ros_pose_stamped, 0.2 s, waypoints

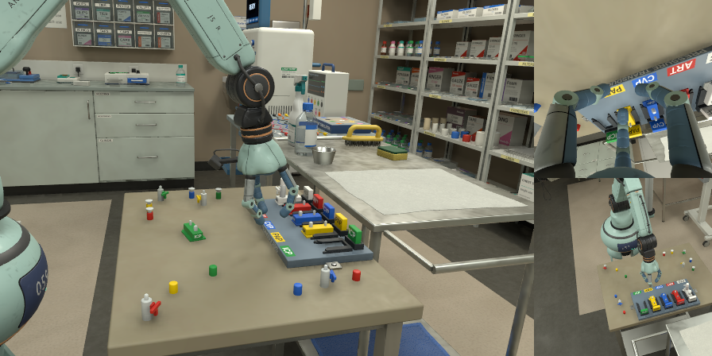R 494 37 62, 18 1 -98, 76 63 15, 42, tips 0 -29 146, 25 14 147, -25 14 146. Base. Camera 262 -757 374, 26 92 -28, 96 -26 4
pose: {position: {x: 0.4939, y: 0.0372, z: 0.0623}, orientation: {x: 0.430, y: 0.898, z: 0.042, w: 0.082}}
gripper: {position: 0.0415}
thumb: {thumb_x: 0.0000, thumb_y: -0.0293, thumb_z: 0.1464}
index: {index_x: 0.0248, index_y: 0.0141, index_z: 0.1467}
middle: {middle_x: -0.0247, middle_y: 0.0143, middle_z: 0.1464}
base: {forward: 0.0000, left: 0.0000, turn_left: 0.000}

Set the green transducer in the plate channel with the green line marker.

pose: {position: {x: 0.4496, y: 0.0493, z: 0.0622}, orientation: {x: 0.266, y: 0.962, z: 0.019, w: 0.060}}
gripper: {position: 0.0418}
thumb: {thumb_x: 0.0000, thumb_y: -0.0299, thumb_z: 0.1463}
index: {index_x: 0.0249, index_y: 0.0143, index_z: 0.1466}
middle: {middle_x: -0.0247, middle_y: 0.0144, middle_z: 0.1464}
base: {forward: 0.0002, left: 0.0000, turn_left: 0.000}
